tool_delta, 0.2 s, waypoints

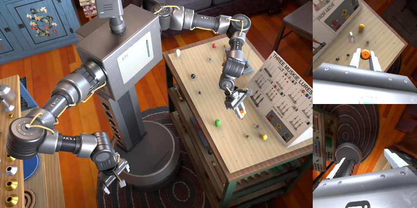R -266 1114 448, 0 100 0, -64 0 -77, 110. L 326 1204 813, 39 85 -35, -66 0 -75, 25. Base. Camera 1355, -7 80 60, 100 9 0

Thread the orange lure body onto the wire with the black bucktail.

R500500500500500500500 L487450474505499493496
